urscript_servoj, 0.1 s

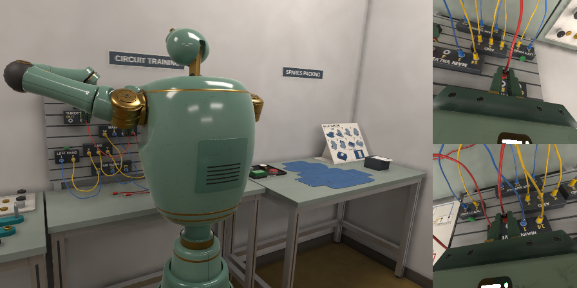R joints 114 -12 -104 80 -129 93 -113, 491 128 278, 51 -2 -86, 0 100 -3, 12. L joints 133 64 -116 120 -123 85 -148, 498 303 341, 50 1 -86, -1 100 1, 12. Torso joints 353. Base. Camera -888 473 523, 84 -51 -20, -51 -86 5
servoj([1.9905, -0.2118, -1.8237, 1.4049, -2.2441, 1.6224, -1.9734]) # right
rq_move(228) # right
servoj([2.3157, 1.1148, -2.0212, 2.0953, -2.1483, 1.4901, -2.5807]) # left
rq_move(228) # left
set_torso([0.353])
set_base([0.000, 0.000, 0.0000])

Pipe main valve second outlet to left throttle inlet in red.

servoj([1.9584, -0.2313, -1.8418, 1.3238, -2.2480, 1.5847, -2.0039]) # right
rq_move(255) # right
servoj([2.2902, 1.0939, -2.0161, 2.0357, -2.1313, 1.4579, -2.6156]) # left
rq_move(255) # left
set_base([0.000, 0.000, -0.0001])
